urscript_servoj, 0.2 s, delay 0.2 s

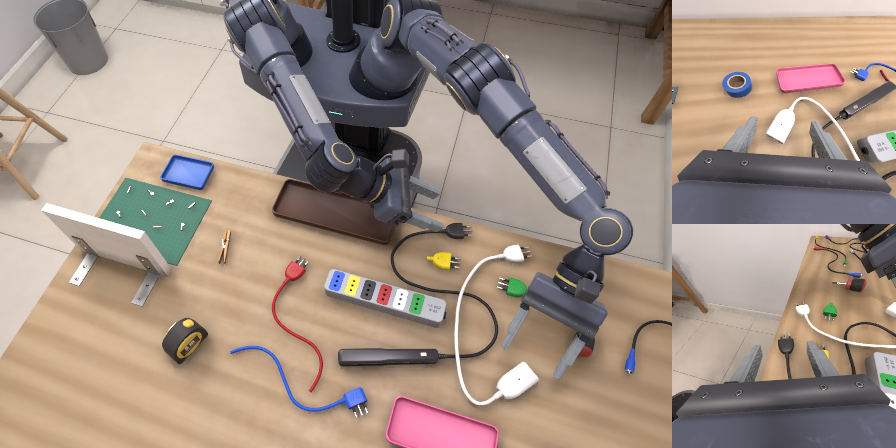R joints -40 79 5 40 37 58 91, 457 378 79, -27 78 -56, 93 36 5, 64. L joints 28 57 -47 36 77 64 98, 663 604 72, 75 -16 -64, -20 -98 0, 75. Torso joints 397. Camera 990 441 891, -46 -23 -86, -38 93 -5
servoj([-0.6907, 1.3754, 0.0888, 0.6954, 0.6544, 1.0078, 1.5943]) # right
rq_move(107) # right
servoj([0.4882, 0.9968, -0.8286, 0.6350, 1.3470, 1.1223, 1.7121]) # left
rq_move(80) # left
set_torso([0.397])

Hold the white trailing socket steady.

servoj([-0.7178, 1.4647, 0.0729, 0.5444, 0.6366, 1.0609, 1.6401]) # right
servoj([0.4947, 1.0078, -0.8291, 0.6111, 1.3439, 1.1229, 1.7253]) # left
